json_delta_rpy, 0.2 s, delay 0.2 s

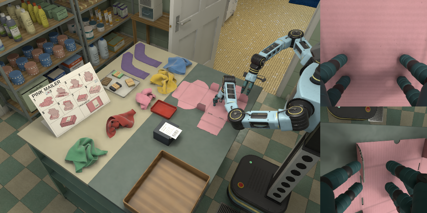R 370 -111 102, -1 38 -93, -2 93 38, 34, tips 18 -25 131, 19 25 131, -19 25 131, -19 -25 131. L 472 12 17, 0 0 -100, 100 2 0, 73, tips 19 44 131, 19 -45 131, -19 -44 131, -19 45 131. Base. Camera 211 1220 1233, 36 -58 -73, -84 -54 1

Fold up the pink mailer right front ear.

{"right": {"position": {"x": -25.0, "y": 4.2, "z": 3.7}, "rotation": {"roll": 7.6, "pitch": 0.9, "yaw": 4.1}}, "left": {"grip": 0.67}}
